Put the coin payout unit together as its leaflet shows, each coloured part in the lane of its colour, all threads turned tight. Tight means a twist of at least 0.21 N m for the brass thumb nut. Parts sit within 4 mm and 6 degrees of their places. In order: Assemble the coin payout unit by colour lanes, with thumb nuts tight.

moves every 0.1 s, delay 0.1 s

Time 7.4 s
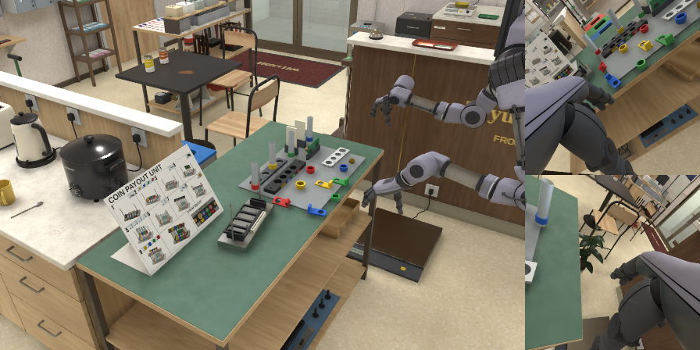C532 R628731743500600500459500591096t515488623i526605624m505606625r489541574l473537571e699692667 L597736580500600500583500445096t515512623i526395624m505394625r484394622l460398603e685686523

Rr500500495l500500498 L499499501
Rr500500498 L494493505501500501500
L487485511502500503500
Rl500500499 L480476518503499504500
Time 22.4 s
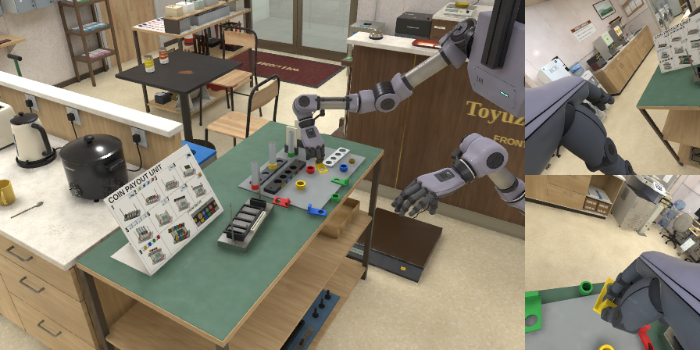C532 R545732656511599505529502404004t515537624i521556626m505556625r488543556l472540551e607670666 L595680501467594496591533525096t515512623i526395624m505394625r484394622l460398603e692696525

B515452581
B515451583
B516449588
B516449587
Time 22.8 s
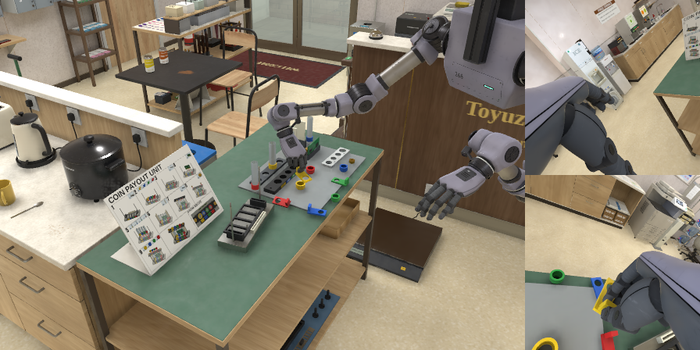C532 R525732639510599508550502413004t515537624i521556626m505556625r488543556l472540551e583671662 L609680499468594488583534545096t515512623i526395624m505394625r484394622l460398603e698696544

B516449586
B516449586
B515450584
B514452580
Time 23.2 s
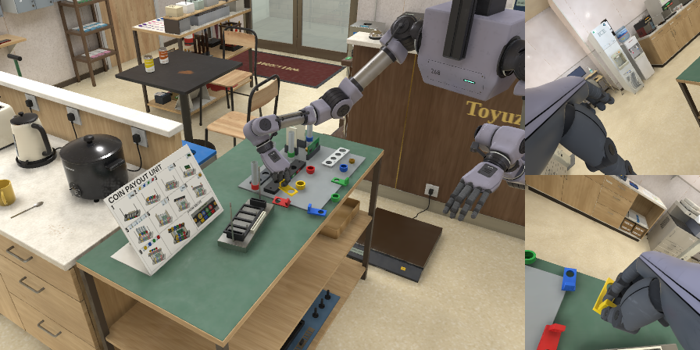C532 R508732615508599510570502429004t515537624i521556626m505556625r488543556l472540551e559671652 L624680500472594481569534564096t515512623i526395624m505394625r484394622l460398603e700696566

B514454579
Ri498481492m500488494 B513457574
B512461566
B510464560
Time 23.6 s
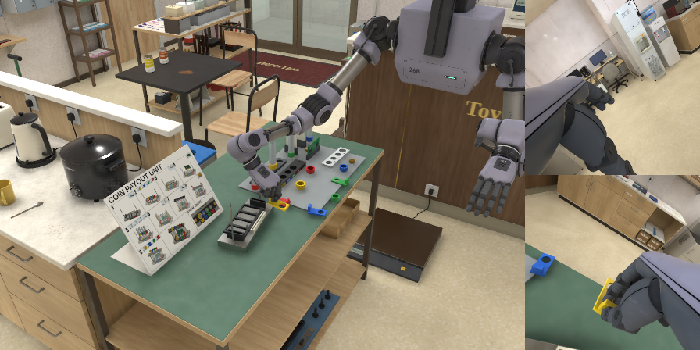C532 R499732591505599511584502446004t515537624i521556626m505556625r488543556l472540551e540670638 L637680504477594475553534578096t515512623i526395624m505394625r484394622l460398603e697696585

B509468553
B507472546
B506477539
R500500500 B504483528
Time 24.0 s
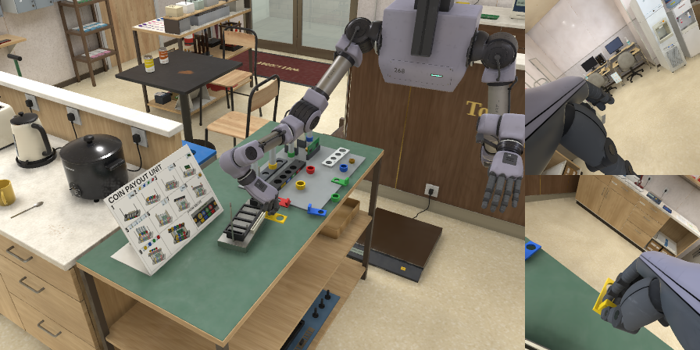C532 R496732572503599512592502460004t515537624i521556626m505556625r488543556l472540551e529671625 L646680509481594472540534585096t515512623i526395624m505394625r484394622l460398603e691696599

B503488520
B502494510
hold
hold
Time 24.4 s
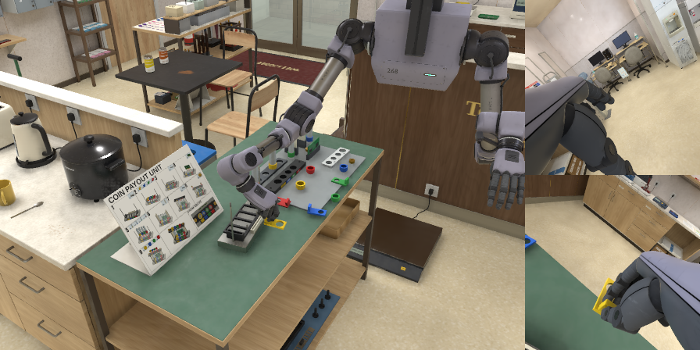C532 R495732565503599512594502465004t515537624i521556626m505556625r488543556l472540551e525671620 L649680511483594471534534588096t515512623i526395624m505394625r484394622l460398603e689696603

hold
hold
hold
R495502511
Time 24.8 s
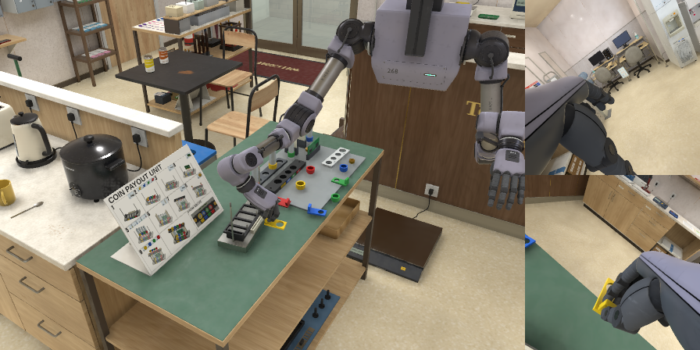C532 R495732565503599512594502465004t515537624i521556626m505556625r488543556l472540551e525671620 L649680511483594471535533588096t515512623i526395624m505394625r484394622l460398603e689696603

R490503523
R485506535500501500500
R482506541
R480507546500501499500
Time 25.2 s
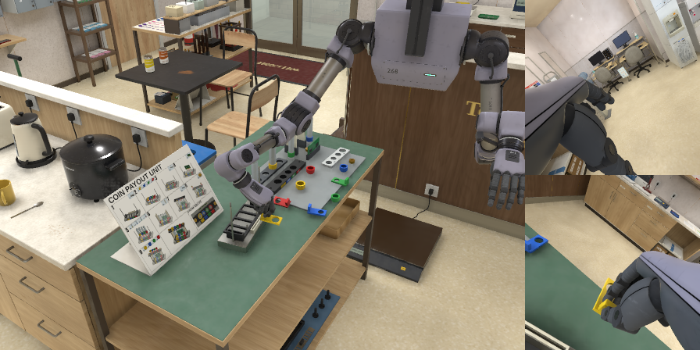C532 R491734575502599512594502465004t515537624i521556626m505556625r488543556l472540551e522673628 L649680511483594471534533588096t515512623i526395624m505394625r484394622l460398603e689696603

R479507548500501499500t504527488
R479508548
R479508548500501500500
R479507547500501499500
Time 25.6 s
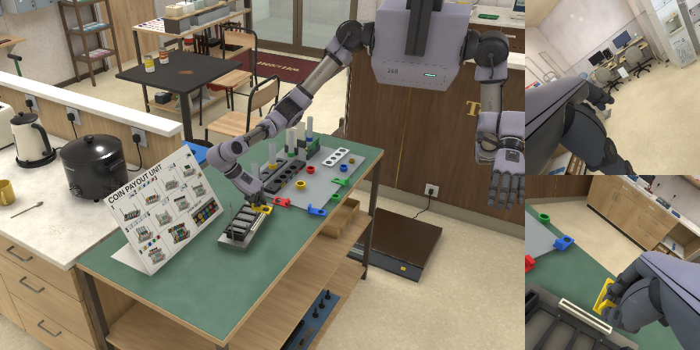C532 R483737595503599512593501464004t515537624i521556626m505556625r488543556l472540551e516675644 L649680511483594471535533588096t515512623i526395624m505394625r484394622l460398603e689696603

R479508547500501499500
R480512546
R483516540501501500500
R489522526
